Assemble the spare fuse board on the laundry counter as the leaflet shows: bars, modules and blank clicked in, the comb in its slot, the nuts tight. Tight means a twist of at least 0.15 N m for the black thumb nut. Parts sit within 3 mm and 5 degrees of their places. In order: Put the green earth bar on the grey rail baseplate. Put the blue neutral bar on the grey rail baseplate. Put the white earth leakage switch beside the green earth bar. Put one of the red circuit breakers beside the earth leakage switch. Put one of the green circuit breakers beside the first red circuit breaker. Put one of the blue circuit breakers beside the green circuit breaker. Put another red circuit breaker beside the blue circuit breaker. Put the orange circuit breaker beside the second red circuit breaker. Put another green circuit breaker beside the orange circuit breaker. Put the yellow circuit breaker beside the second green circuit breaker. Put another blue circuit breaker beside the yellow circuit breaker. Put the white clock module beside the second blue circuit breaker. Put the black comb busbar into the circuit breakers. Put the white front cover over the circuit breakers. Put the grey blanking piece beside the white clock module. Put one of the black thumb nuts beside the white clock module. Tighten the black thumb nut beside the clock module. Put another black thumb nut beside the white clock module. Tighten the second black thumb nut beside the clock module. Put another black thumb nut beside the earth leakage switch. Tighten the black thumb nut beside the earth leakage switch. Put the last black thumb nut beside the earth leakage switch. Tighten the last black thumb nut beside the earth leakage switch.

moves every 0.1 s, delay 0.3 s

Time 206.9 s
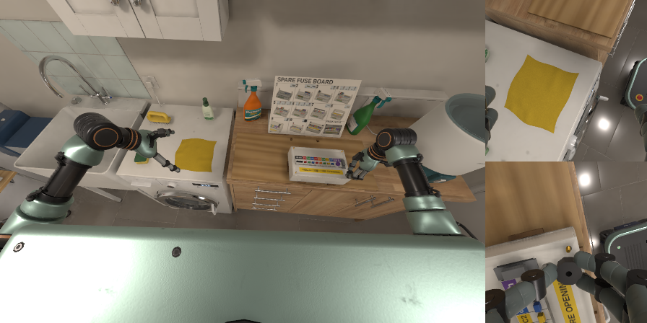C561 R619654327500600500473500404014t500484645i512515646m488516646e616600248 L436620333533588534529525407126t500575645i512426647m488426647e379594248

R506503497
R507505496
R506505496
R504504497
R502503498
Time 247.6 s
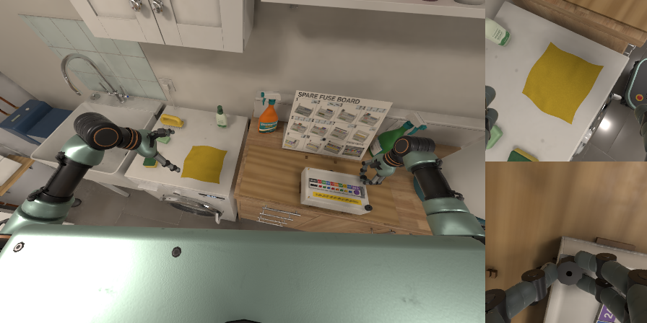C561 R637660324500600500507500400014t500485645i512516646m488516646e621595246 L436620333533588534529525407126t500575645i512426647m488426647e379594248

R499498498500493500500t500499500i500501500m500501500
R499498498500474500500t500498500i500502500m500502500
R499498498501454500500t500497500i500504500m500504500
R499499498501445500500
R499499498501442499500i500502500m500503500
R499499498500441499500i500499500m500501500
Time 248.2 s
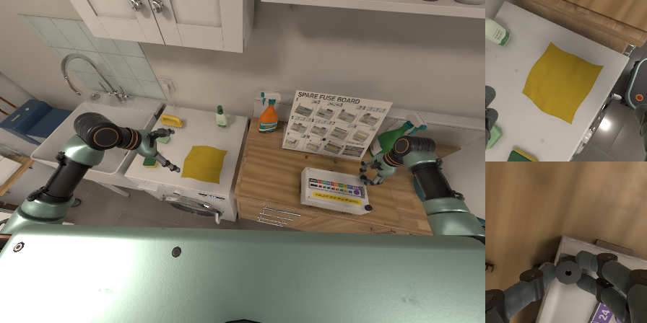C561 R636660324500600500523500403018t500482645i512517646m488517646e621595246 L436620333533588534529525407126t500575645i512426647m488426647e379594248

R499499498500441500500t500498499i500501500
R499499498500441500500t500498500m500501501
R499499498501442500500t500498500
R500499498501442500500i500501501
R500499498500442499500
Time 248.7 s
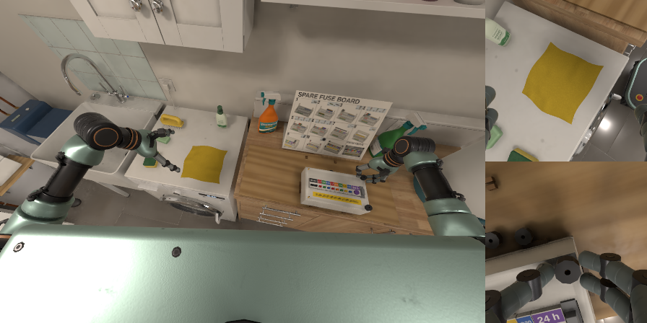C561 R636660324500600500595500469023t500480645i512520646m488520646e622594246 L436620333533588534529525407126t500575645i512426647m488426647e379594248

R500499498500442499500
R500499499500442500500
R500499499501442500500
R500499499501442500500
R501499498500442499500
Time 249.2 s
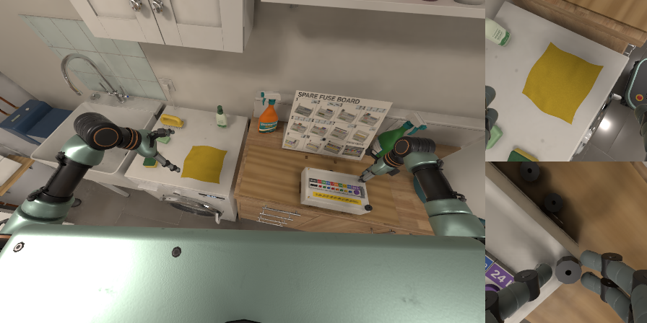C561 R636660323500600500575500566027t500478645i512521647m488522647e622594245 L436620333533588534529525407126t500575645i512426647m488426647e379594248

R501499498500442499500
R500499499500441500500
R500499499500441500500
R500499500501442500500
R500499500501441500500
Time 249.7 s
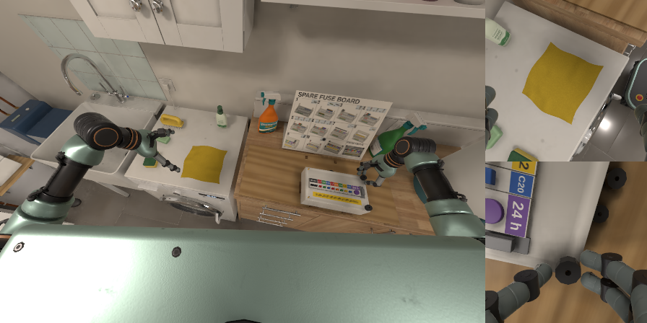C561 R637660323500600500481500598027t500478645i512521647m488522647e622594245 L436620333533588534529525407126t500575645i512426647m488426647e379594248

R500499499501441499500
R500499499500442499500
R500499499500443499500
R499499500500442500500
R499499500501442500500
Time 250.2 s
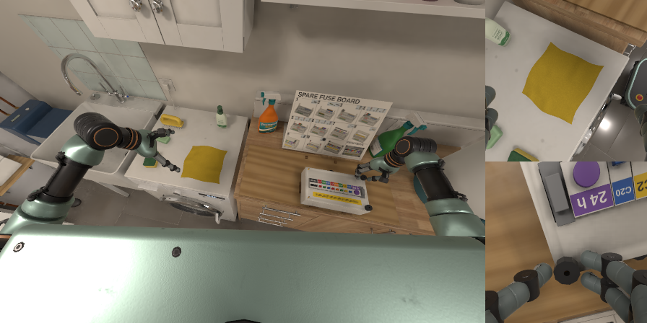C561 R637660323499600501405499532027t500478645i512521647m488522647e622594245 L436620333533588534529525407126t500575645i512426647m488426647e379594248

R499499500501441500500
R499499500501442499500
R499499499500446499500
R499499499500465500500
R500499499500486500500
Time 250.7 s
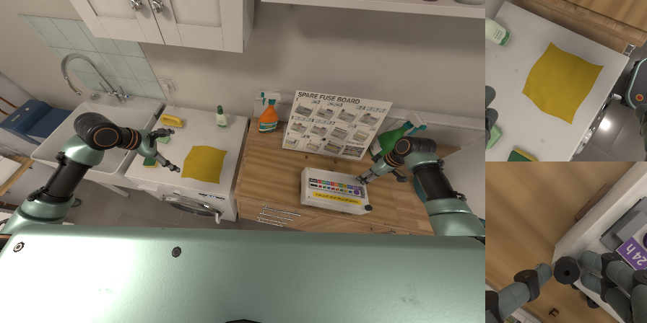C561 R637660324499600500425500434027t500478645i512521647m488522647e622594245 L436620333533588534529525407126t500575645i512426647m488426647e379594248

hold
hold
R500498499500502500500t500504500i500495500m500495500
R500498499500503500500m500494500
R500499500500505500500t500504501i500494500m500494500
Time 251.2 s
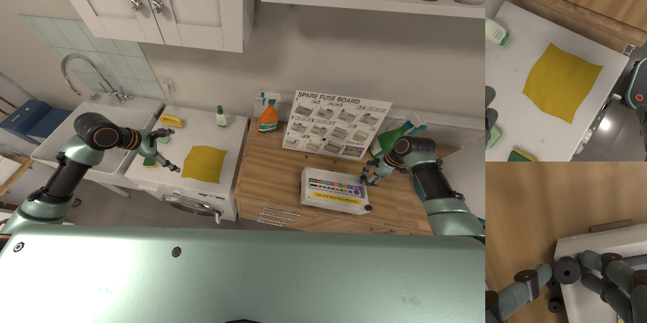C561 R637660324500600500468500405027t500478645i512521647m488522647e622594246 L436620333533588534529525407126t500575645i512426647m488426647e379594248

R500499499500509500500t500501500i500499500m500499500
R500499499500527500500t500503499i500497499m500497499
R500499498500545500500t500507497i500495498m500494497
R500499498500556500500t500509496i500493497m500492497
R500499498500557500500t500506497i500496498m500495498
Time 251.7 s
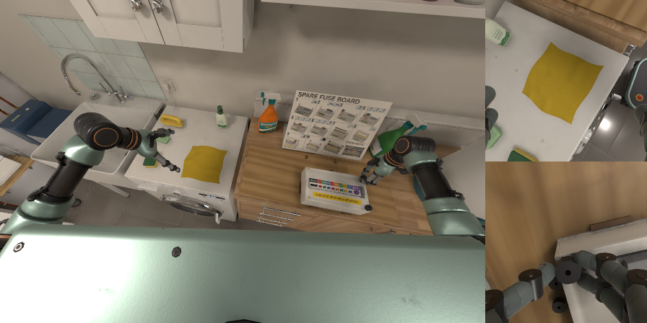C561 R637660324500600500460500408019t500481646i512517647m488517647e622594246 L436620333533588534529525407126t500575645i512426647m488426647e379594248

R500499498500557500500t500506497i500496498m500495498
R499498498500558501500t500507497i500495498m500494498
R499498498500558501500i500494498
R499498498500558500500
R499498498499557500500
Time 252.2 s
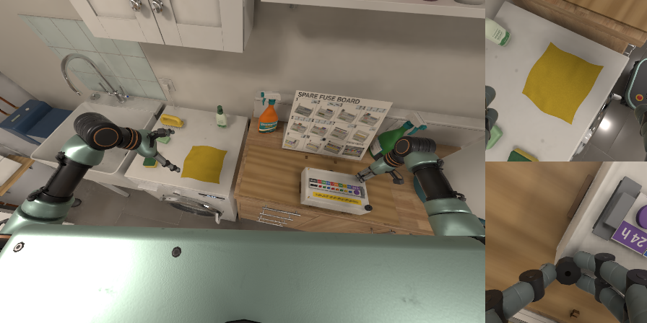C561 R637660324500600500403500477015t500483644i512515646m488515646e622594245 L436620333533588534529525407126t500575645i512426647m488426647e379594248

R499498498500558500500
R499498498500559501500
R499498498500558501500
R499498498499559501500
R498498498499559500500
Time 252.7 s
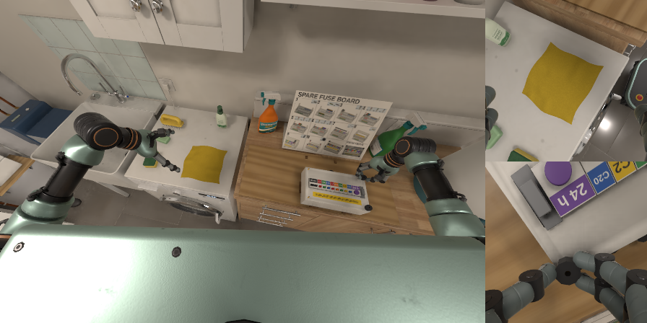C561 R637660323500600500430500572015t500483644i512515646m488515646e622594245 L436620333533588534529525407126t500575645i512426647m488426647e379594248

R498498498500557500500
R498498499500558500500
R498498499500559500500
R498498499500559500500
R498498499500559501500
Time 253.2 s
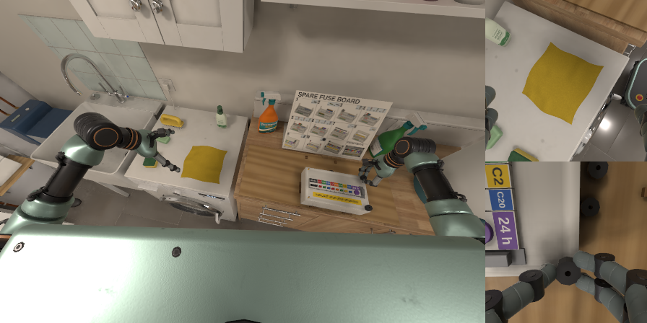C561 R636660323500600500526500597015t500483644i512515646m488515646e622594244 L436620333533588534529525407126t500575645i512426647m488426647e379594248

R499498499500558501500
R499498500500558501500
R499498500499558500500
R499498500499558500500
R499498500500559500500
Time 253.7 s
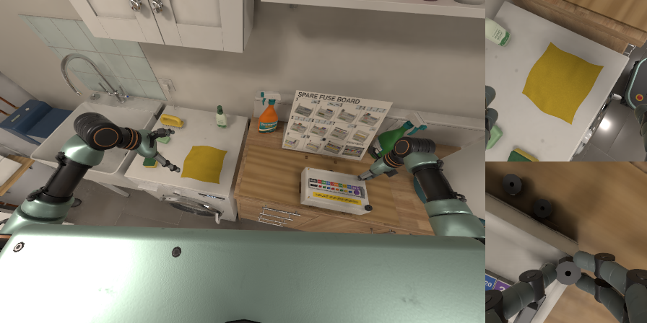C561 R636660323500600501597500526015t500483644i512515646m488515646e622594245 L436620333533588534529525407126t500575645i512426647m488426647e379594248

R499498499500558500500
R500498499500558500500
R500498499500557501500
R500498499500553500500
R499498499500534500500
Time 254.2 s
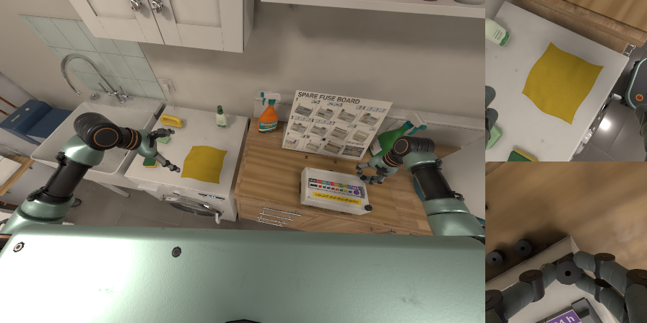C561 R636660324500600500571500429015t500483644i512515646m488515646e621595245 L436620333533588534529525407126t500575645i512426647m488426647e379594248

hold
hold
hold
R499498499500498500500t500506499i500496499m500495499
R499498499500493500500t500502500i500499500m500498500
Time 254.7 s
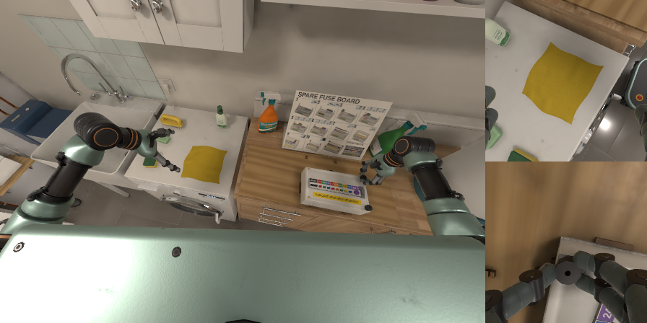C561 R636660324500600500507500400015t500483644i512515646m488515646e621595246 L436620333533588534529525407126t500575645i512426647m488426647e379594248

R499498498501474500500t500499500i500501500m500501500
R499498498501455500500t500498500i500502500m500502500
R499498498501444499500t500497499i500503499m500503499
R499499499500443499500m500503500
R499499498500441499500i500501500
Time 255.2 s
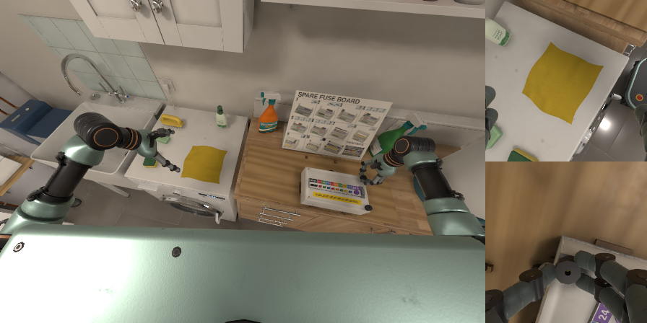C561 R636660324499600500523500403017t500482645i512516646m488516647e622594246 L436620333533588534529525407126t500575645i512426647m488426647e379594248

R499499498500441500500t500501500m500501500
R500499498501441500500t500501500
R500499498501443500500t500500501i500502500m500502500
R500499498500441500500t500498501
R500499498500441499500
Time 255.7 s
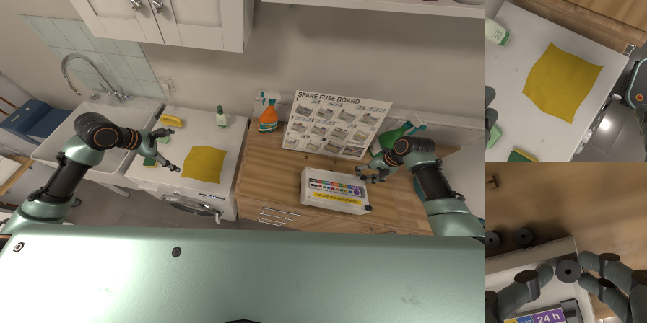C561 R636660324500600500595500469022t500479644i512519646m488519646e622594245 L436620333533588534529525407126t500575645i512426647m488426647e379594248

R500499498501441500500m500501500
R500499498501442500500t500499500
R500499498500441500500
R500499499500442499500
R500499499501442499500
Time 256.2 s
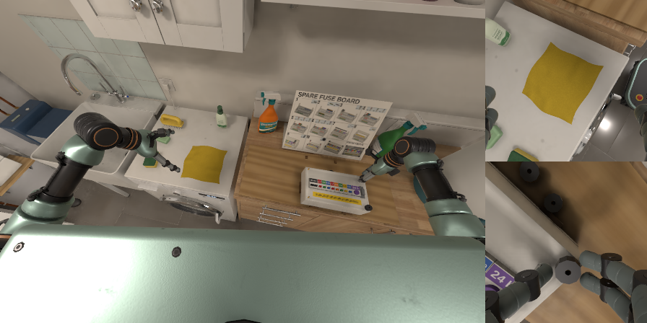C561 R636660323500600501575500566025t500479645i512521646m488521646e622594245 L436620333533588534529525407126t500575645i512426647m488426647e379594248

R500499499501442500500
R501499499500441500500
R501499499500442499500
R500499499501441499500
R500499500501442500500
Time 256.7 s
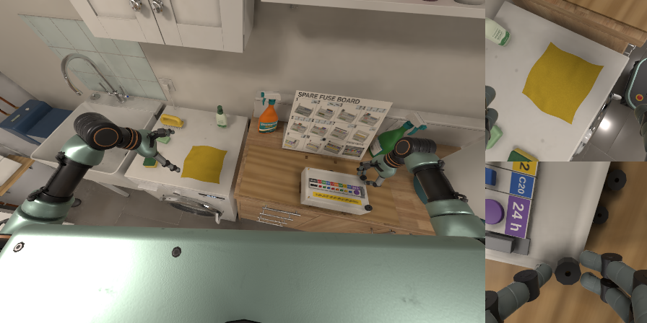C561 R636660323499600501480499598026t500478645i512521646m488521646e622594245 L436620333533588534529525407126t500575645i512426647m488426647e379594248

R500499500500441500500
R500499500500442499500
R499499500501442499500
R499499500501442500500
R499499499500441500500
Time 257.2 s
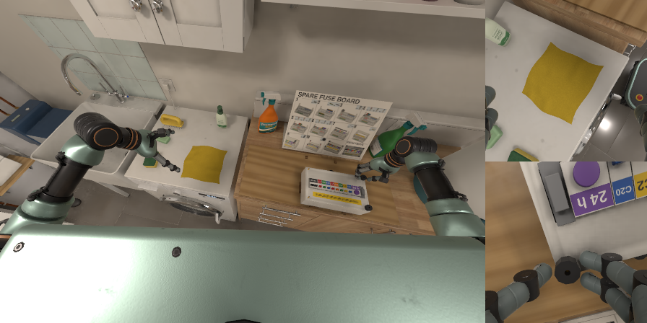C561 R637660323499600500405499532026t500478645i512521646m488521646e622594245 L436620333533588534529525407126t500575645i512426647m488426647e379594248

R499499499500442499500
R499499500501442499500
R499498500501445500500
R500498499500465500500
R500499499500487500500
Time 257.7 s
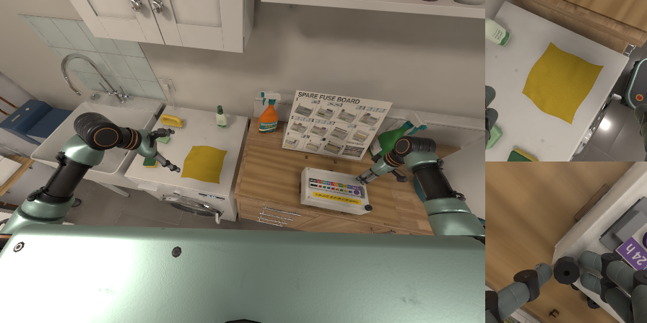C561 R637660324500600500424500435026t500478645i512521646m488521646e622594246 L436620333533588534529525407126t500575645i512426647m488426647e379594248

hold
hold
R500499499500501500500t500503500i500497500m500497500
R500499499500503500500t500504500m500496500
R500499499500505500500t500504500i500496500m500496500
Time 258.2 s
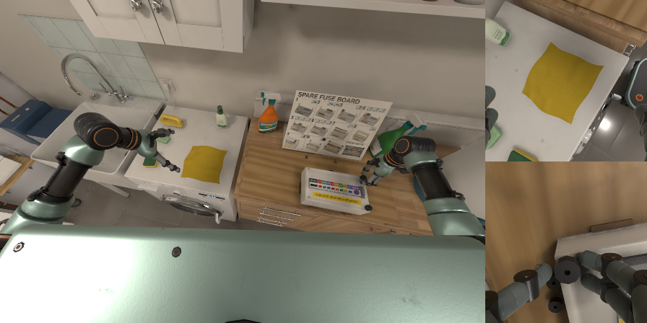C561 R637660324499600500467500406026t500478645i512521646m488521646e622594246 L436620333533588534529525407126t500575645i512426647m488426647e379594248

R500498499500509500500t500504500i500496500m500496500
R500498499500526500500m500496500
R500499498500545500500t500502499i500499500m500499499
R500499498500555500500t500505498i500497499m500497499
R500499498500557500500t500508497i500495498m500494498
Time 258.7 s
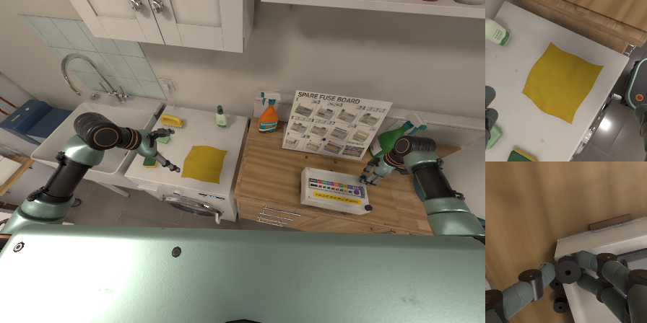C561 R637660324499600500456500410018t500482645i512517646m488517647e622594246 L436620333533588534529525407126t500575645i512426647m488426647e379594248

R500499498500558500500t500508497
R499499498500558501500t500509497i500494498m500493498
R499499498500558501500
R499499498499558501500m500494498
R499498498499557500500
